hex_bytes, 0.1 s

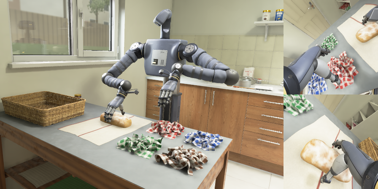R -141 429 1282, 0 100 0, -57 0 -82, 96, tips 15 -21 118, 21 114 119, 4 115 120, -12 115 117, -27 106 101. L 148 301 1220, 0 100 0, 57 0 82, 96, tips 15 12 123, 21 -106 124, 4 -106 125, -13 -107 122, -28 -104 102. Base. Camera 463, 1 21 98, 100 -4 0

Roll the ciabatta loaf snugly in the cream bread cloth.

7FC7FA78D800800800000800800800800800800800800800800800800800800800800800800800800800000800800800800800800800800800800800800800800800800800800
